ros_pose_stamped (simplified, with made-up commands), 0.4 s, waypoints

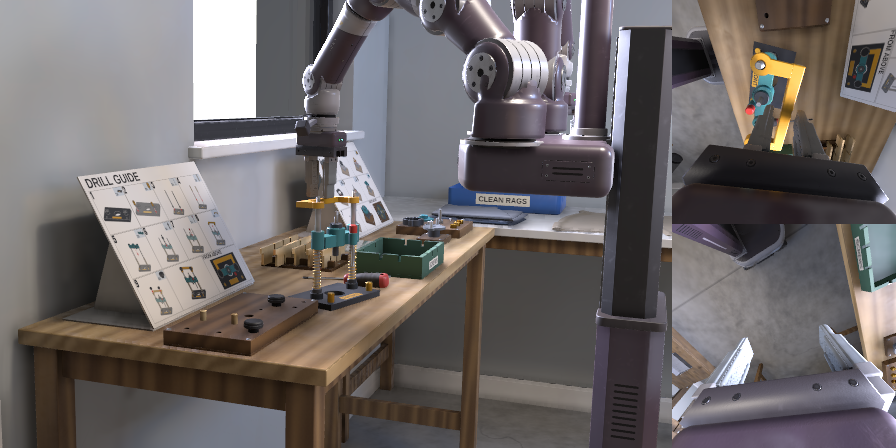R 51 -462 305, 0 0 -100, 96 -27 0, 94. L 467 -69 217, 0 0 -100, 97 -25 0, 30. Base. Camera -156 1529 407, 34 -93 -15, -94 -35 2
right_pose: {position: {x: 0.0511, y: -0.4624, z: 0.3054}, orientation: {x: -0.796, y: -0.605, z: -0.001, w: 0.000}}
right_gripper: {position: 0.0940}
left_pose: {position: {x: 0.4665, y: -0.0695, z: 0.2171}, orientation: {x: 0.790, y: 0.614, z: 0.001, w: 0.001}}
left_gripper: {position: 0.0300}
base: {forward: 0.0000, left: 0.0000, turn_left: 0.000}

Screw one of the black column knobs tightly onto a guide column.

right_pose: {position: {x: 0.0505, y: -0.4621, z: 0.3055}, orientation: {x: -0.796, y: -0.605, z: -0.001, w: 0.000}}
left_pose: {position: {x: 0.4546, y: -0.0345, z: 0.2469}, orientation: {x: 0.571, y: 0.821, z: 0.002, w: 0.003}}
